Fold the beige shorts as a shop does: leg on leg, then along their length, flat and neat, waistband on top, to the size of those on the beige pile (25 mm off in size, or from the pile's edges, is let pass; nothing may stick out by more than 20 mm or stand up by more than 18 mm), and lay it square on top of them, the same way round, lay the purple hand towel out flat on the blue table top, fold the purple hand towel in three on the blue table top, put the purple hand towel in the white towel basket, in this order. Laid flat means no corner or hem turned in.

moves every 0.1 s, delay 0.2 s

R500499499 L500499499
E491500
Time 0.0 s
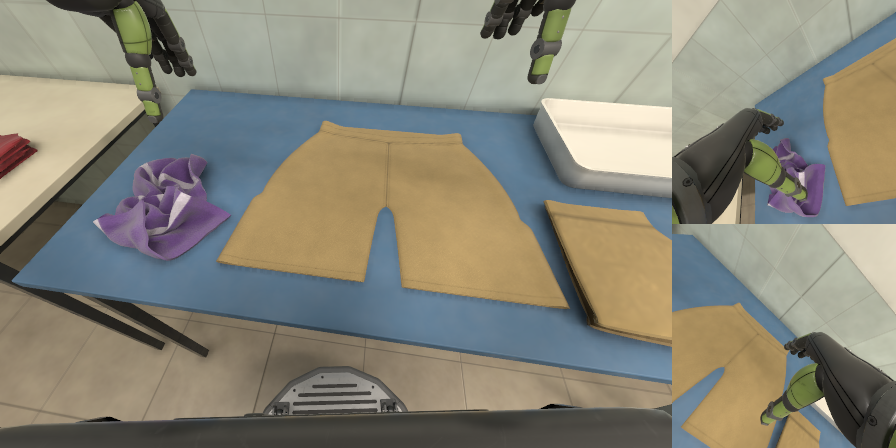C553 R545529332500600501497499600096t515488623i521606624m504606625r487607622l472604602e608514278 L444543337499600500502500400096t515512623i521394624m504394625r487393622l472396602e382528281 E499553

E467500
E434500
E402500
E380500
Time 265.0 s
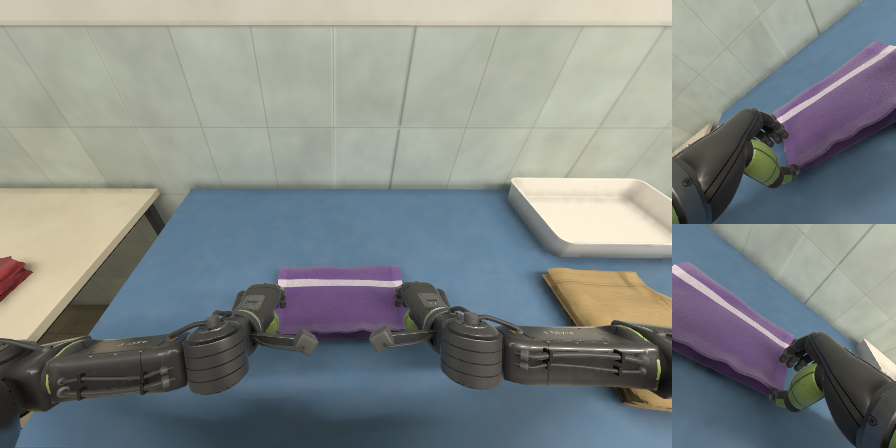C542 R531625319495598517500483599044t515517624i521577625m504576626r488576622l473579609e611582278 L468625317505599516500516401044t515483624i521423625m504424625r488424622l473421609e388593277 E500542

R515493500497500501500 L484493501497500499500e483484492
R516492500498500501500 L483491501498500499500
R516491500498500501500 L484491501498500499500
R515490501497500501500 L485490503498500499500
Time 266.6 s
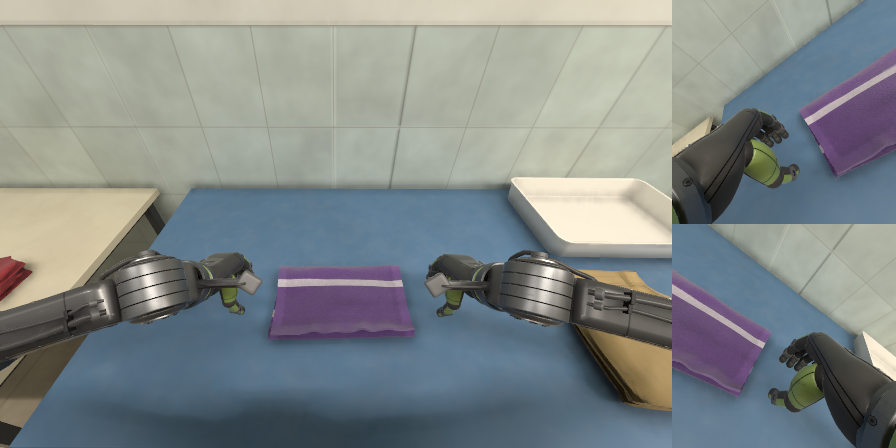C542 R546613323492599506501494600044t515517624i521577625m504576626r488576622l473579609e622568267 L453613324509599506500506400044t515483624i521423625m504424625r488424622l473421609e375578271 E500542

hold
R499499500500499500500 L501499500500501500500
R498499501 L502499501500502500500
R496499503499497500500 L503499503499503501500
R495500506499495499500 L505499505499504501500
R493500509499494499500 L508500507499506501500
R491500510499493499500 L509500508499508501500
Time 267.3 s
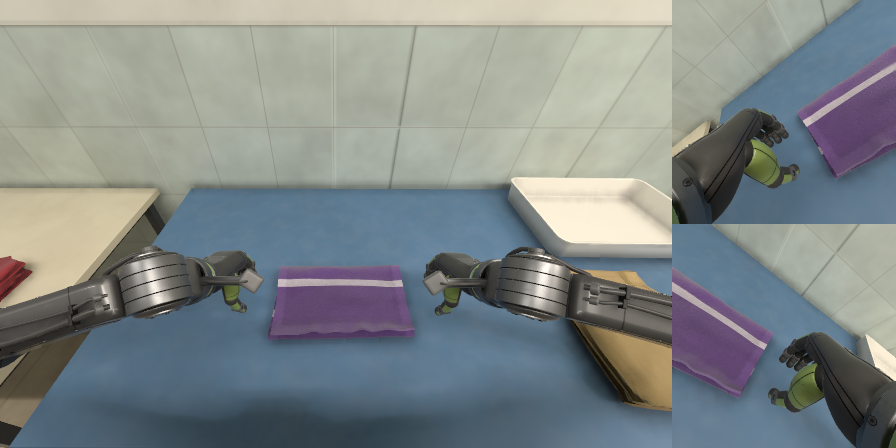C542 R545613325492600504496495600044t515517624i521577625m504576626r488576622l473579609e621568269 L454613325508600504495505400044t515483624i521423625m504424625r488424622l473421609e377578272 E500542

R490500512499491498500 L510500511500509501500
R489501514500491498500 L511501512500509501500
R488501514500491499500e492499513 L512502513499509502500
R488502515499490499500 L512502513499509502500
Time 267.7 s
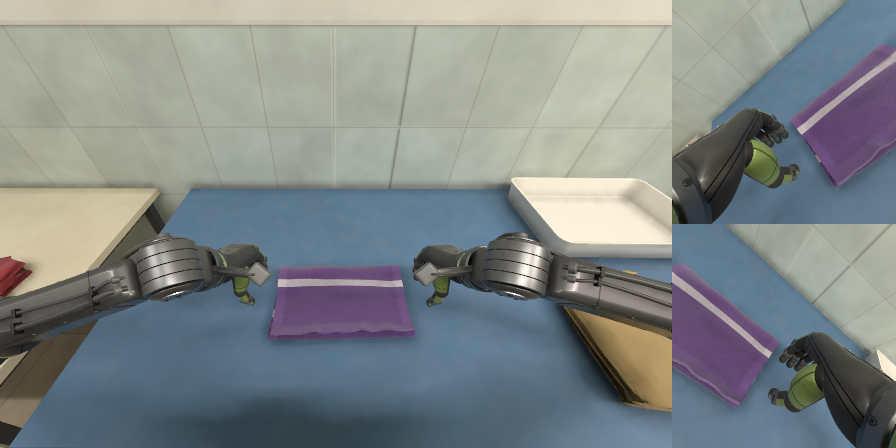C542 R540614330494600502484497599044t515517624i521577625m504576626r488576622l473579609e618569274 L459614330507600502482503402044t515483624i521423625m504424625r488424622l473421609e379579276 E500542

R488502515499490498500 L513502513499509501500
R488503515499491498500 L513503514499509501500
R487505517500492499500 L513505516500509501500
R486507518500493500500 L513508517500508501500
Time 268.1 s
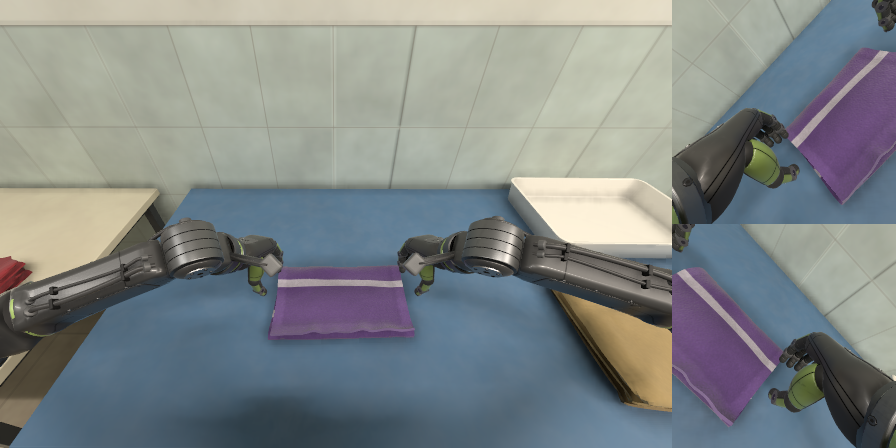C542 R535615337497600499469500595044t515517624i521577625m504576626r488576622l473579609e613570280 L464615336504600499469500405044t515483624i521423625m504424625r488424622l473421609e384580282 E500542

R487511517500494500500 L512511516500506500500e511502511
R490513515500495500500 L510514513500505500500
R494514509500496500500 L506514507500503500500
R497514503 L503514502501502499500
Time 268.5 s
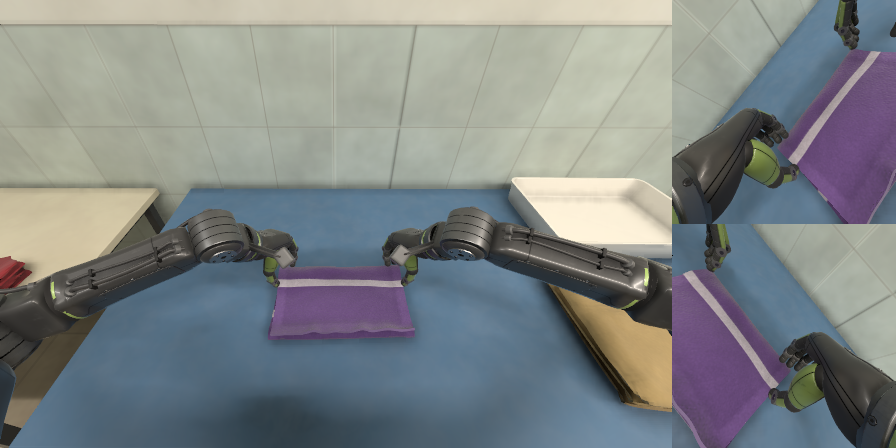C542 R530620345497600498460501592044t515517624i521577625m504576626r488576622l473579609e608572285 L470620343503600498459499409044t515483624i521423625m504424625r488424622l473421609e389581286 E500542

R499515499 L500514500
R500514499 L499514500
R500512499 L499512499
R500510499 L500510499
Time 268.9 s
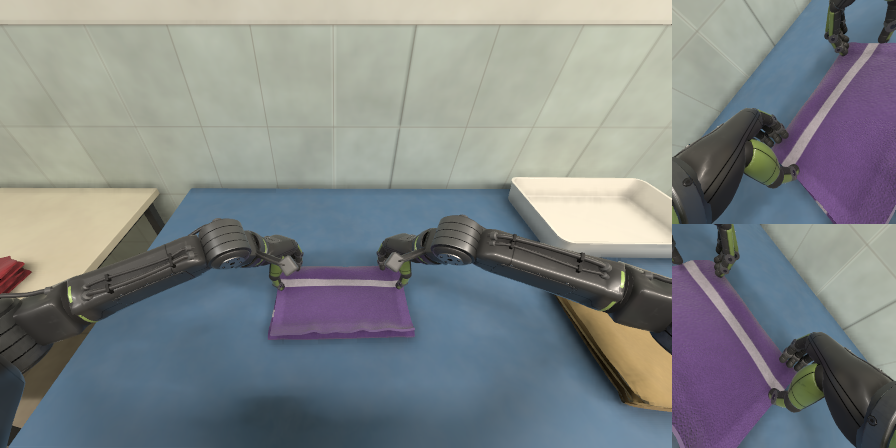C542 R529627346497600498458501591044t515517624i521577625m504576626r488576622l473579609e607575286 L470627344503600499457500410044t515483624i521423625m504424625r488424622l473421609e390584285 E500542

R500506499 L500506499i500501501
R500504499 L500504499
Re501498500 L500502499
Rt499500500
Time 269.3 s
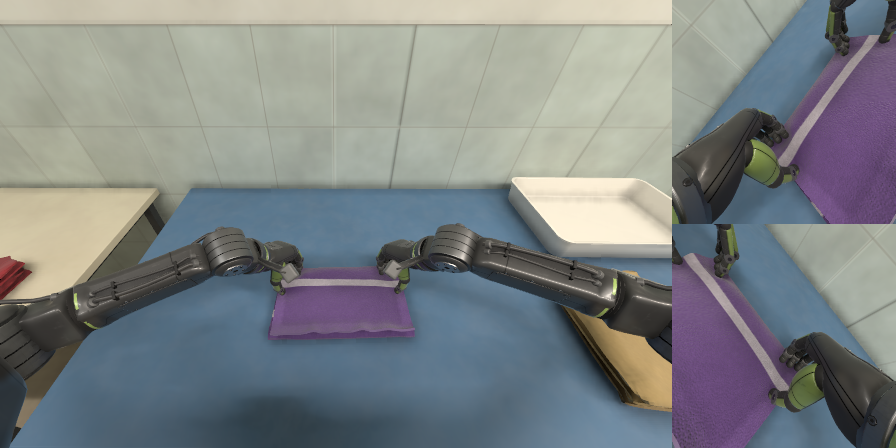C542 R529630346497600498458500591044t515517624i521576625m504576625r488576622l473579609e607577285 L470630344504600499457501410044t515482624i521424626m504424625r488424622l473421609e390586285 E500542

Rm501501500
Li500500499
hold
R501498499 L500497499
R500494500500499500500i500499500 L500493499
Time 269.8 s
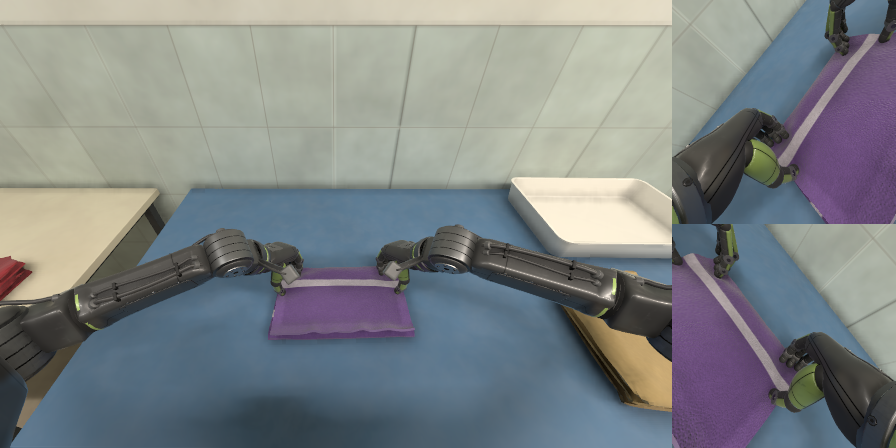C542 R529630346497600499458500591044t515517624i521576625m504576625r488576622l473579609e607576286 L470631344504600499457500410043t515482624i521424625m504424625r488424622l473421609e390586285 E500542

R499488500t500501500 L501488500500501500500
R498484500500499500500 L502484500
R496485500500497500500 L504485500500502500500
R493489499500496501500t500499500i500501500 L506489500500504500500
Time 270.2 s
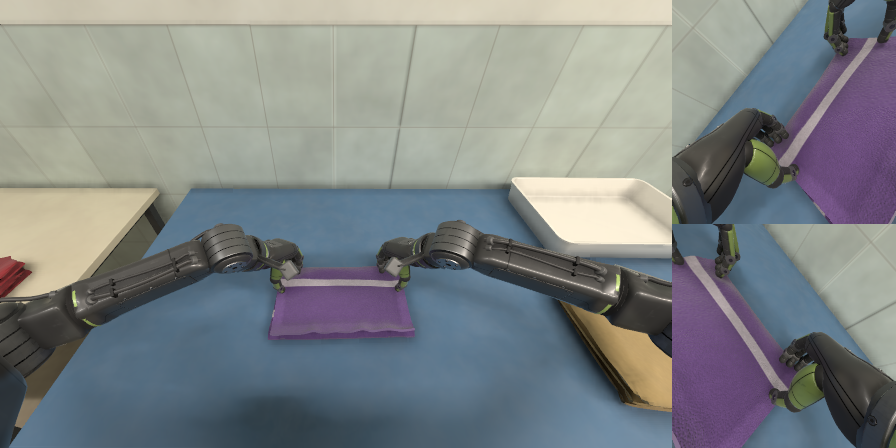C542 R529626346497600498457500590043t515518624i521576625m505577625r488576622l473579609e607575286 L471626344503600499456500410043t515482624i521424625m504424625r488424622l473421609e390584286 E500542

R489493499500495501500t500499500m499500500 L511493500500506500500
R484495500500494500500 L516495500500506499500
R481497500500494500500 L518496500499506499500
R481498499500494501500 L518497500499506499500
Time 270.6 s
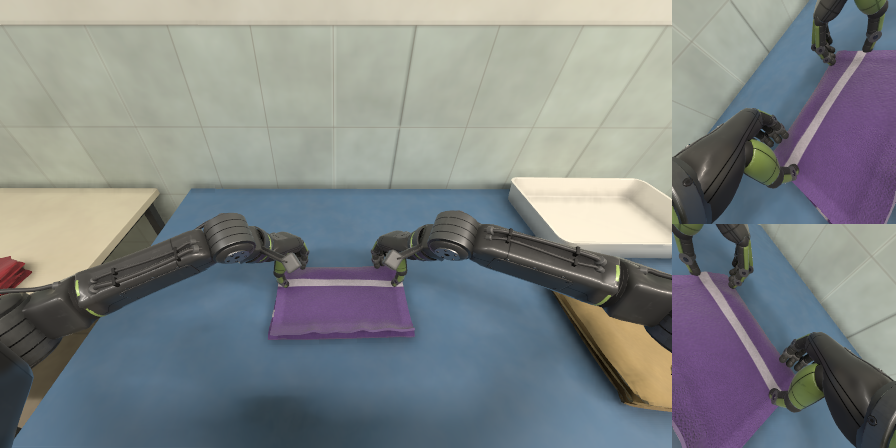C542 R524623347497600498451500587044t515517624i521576625m504577625r488576622l473579609e604574289 L475623345504600498450500414043t515482624i521424625m504424625r488424622l473421609e393583288 E500542

R485499499500494501500 L514499499500506499500
R490501499500495501500 L509502499500504500500
R494507499 L505508499500502500500
R496513499 L504513499
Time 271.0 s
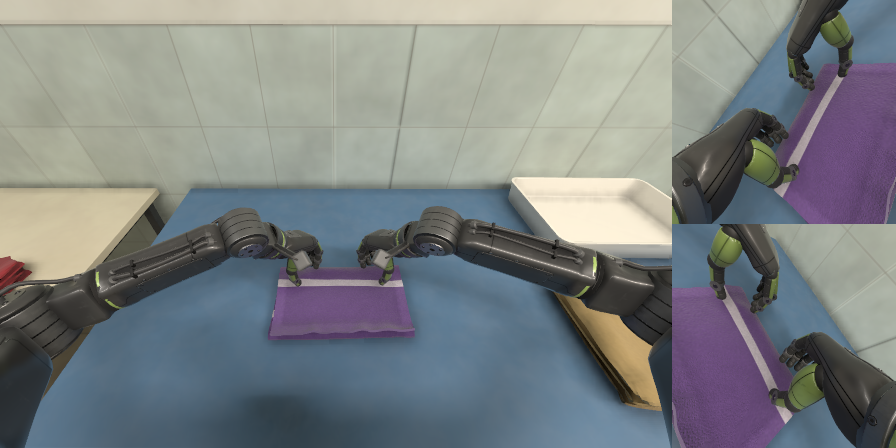C542 R517623347496600497443500582044t515517624i521576625m504577625r488576622l473579609e601575291 L481623345504600497443500418043t515482624i521424625m504424625r488424622l473421609e397584291 E500542

R498514499 L502514499
R499512499e497503501 L501512500
R499508499 L500508500
R500504500 L500505499
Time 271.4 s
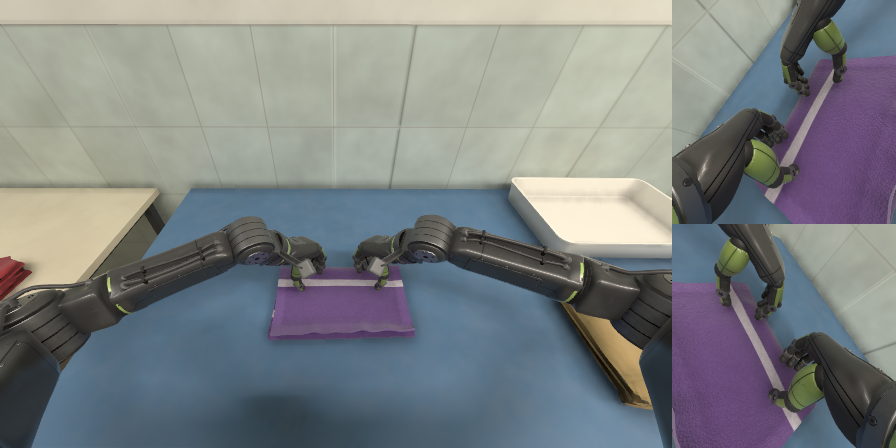C542 R516629346496600497443500582044t515517624i521576625m504577625r488576622l473579609e600577291 L483629345504600497442500418043t515482624i521424625m504424625r488424622l473421609e398587291 E500542

R500502499
Rt500501500
Rm501500500 Li500500501
hold
hold
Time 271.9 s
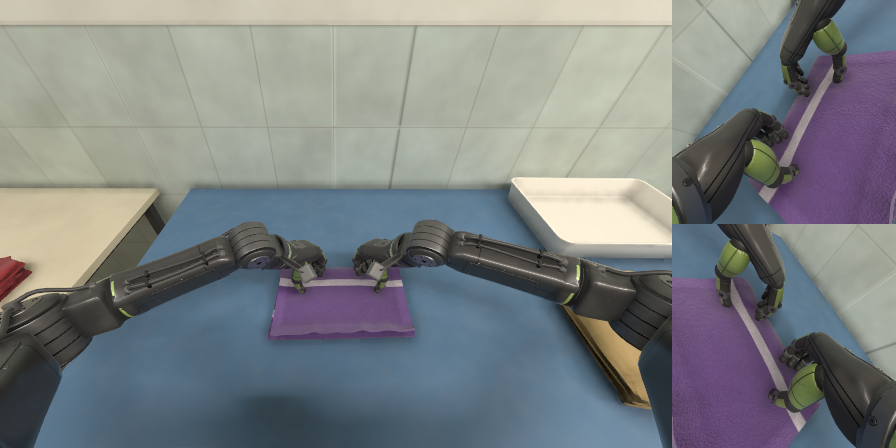C542 R516630347495600497443500582044t515517624i521576625m504576625r488576622l473579609e600577292 L483631345504600497442500418043t515482624i521424626m504424625r488424622l473421609e398587290 E500542

R500496499i500499500 L500496499
R500492499 L499491499
R501485498500501500500 L498484498500499500500
R502478497500502500500 L498478497500498500500e496489503
R505477495501506500500 L496478494501495500500e495489502
R509479492501509500500i500501500 L493480492501491499500
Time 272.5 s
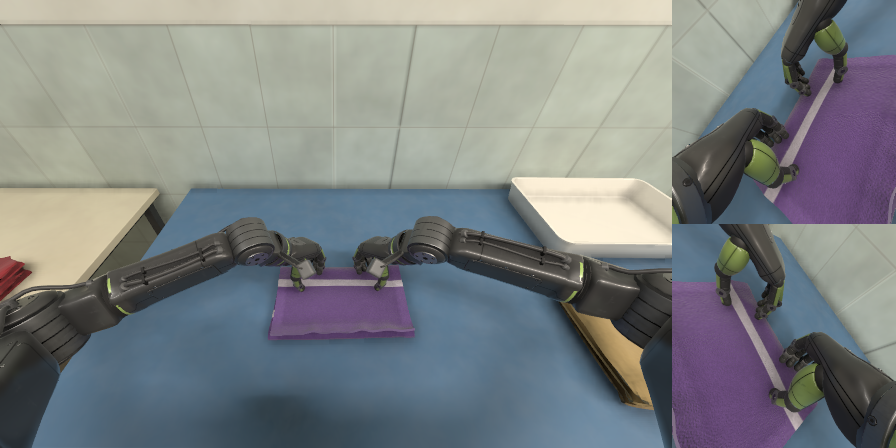C542 R516626346496600497444500583043t515518624i521576625m505576625r488576622l473579609e601575291 L482626344504600497443500418043t515482624i521424626m504424625r488424622l473421609e397585291 E500542

R512482488501510501500 L489482489501489499500
R514484486501511501500 L486483487501489499500
R515487483501512501500 L485486484501488499500
R516488482501512501500 L484489483501488499500
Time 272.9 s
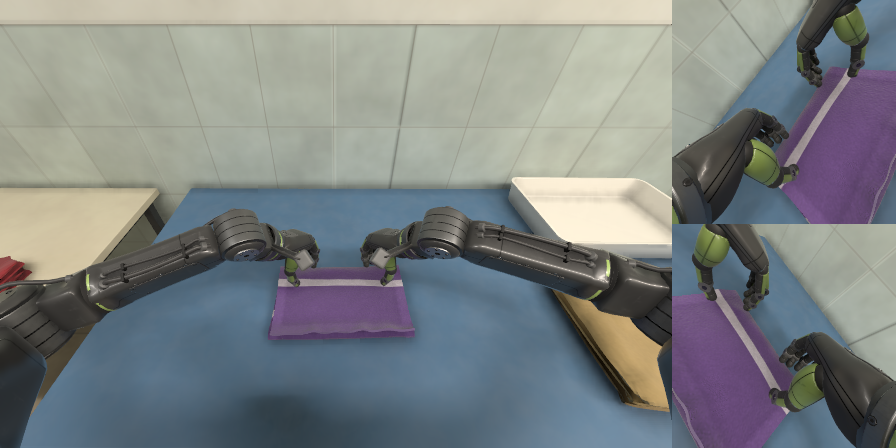C542 R521618342494600500455498590044t515518624i521576625m505576625r488576622l473579609e605572288 L478618341506600499455502411043t515482624i521424626m504424625r488424622l473421609e393582289 E500542

R515491481501512501500 L486491482502489499500
R513494481501512501500 L488494482501489499500
R510496482501512501500 L490497482501488499500
R507498483502512501500 L493498483501488499500
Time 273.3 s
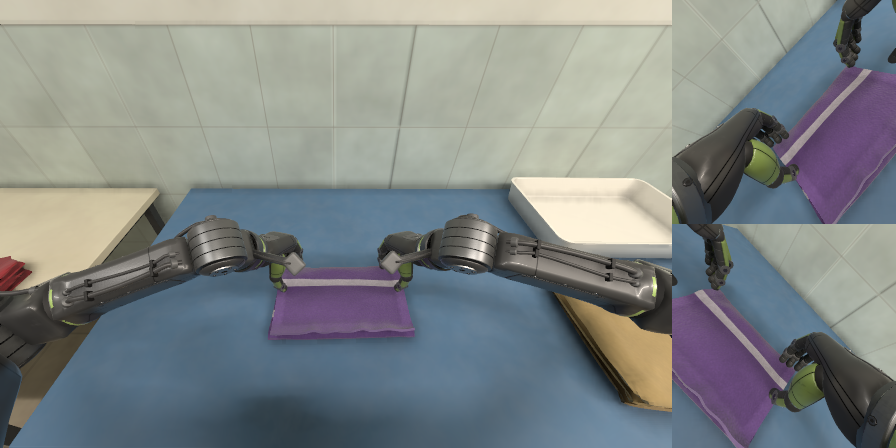C542 R527613335492600503473495596044t515518624i521576625m505576625r488576622l473579609e611572283 L472613334508600503472505404043t515482624i521424626m504424625r488424622l473421609e388582285 E500542

R504499484502511501500 L495499484501488499500
R503500485501510501500e499501500 L496500486502489499500
R502501488501509500500 L498501488502491500500
R501501491501507500500 L499501490501493500500
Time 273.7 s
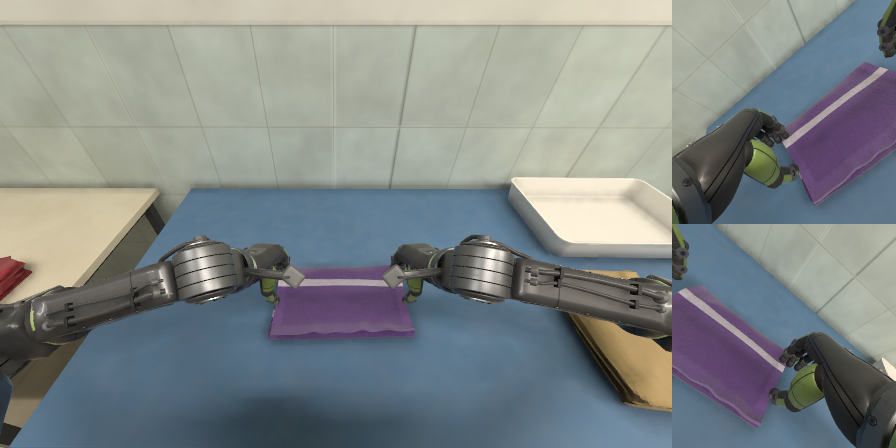C542 R530613328491599507490492599044t515518624i521576625m505576625r488576622l473579609e612573281 L469613327509599506490507401043t515482624i521424626m504424625r488424622l473421609e388584283 E500542

R500500493500505500500 L499500493500496500500
R499499495500503500500 L500500495500498500500
hold
hold
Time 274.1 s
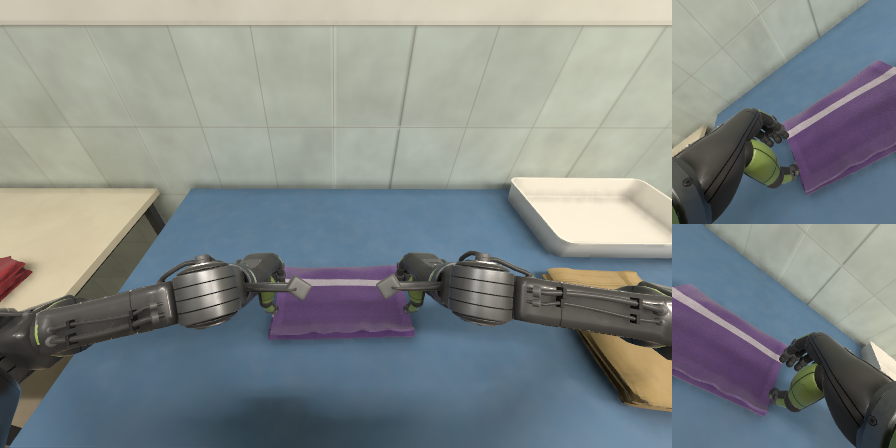C542 R531614325491599508500492600044t515518624i521576625m505576625r488576622l473579609e610574282 L468613324509599509499509400043t515482624i521424626m504424625r488424622l473421609e389586284 E500542

R500500499
hold
Rt500494500i500505500m499506500r500506500l500505500 Lt500506500i500494500m500495500r500494500l500494500
R499500498 L500501497
R499503495501500500500l500505500 L502503495501500500500
R497507492502500499500i500502500m500501500 L503506492502499501500m500498500
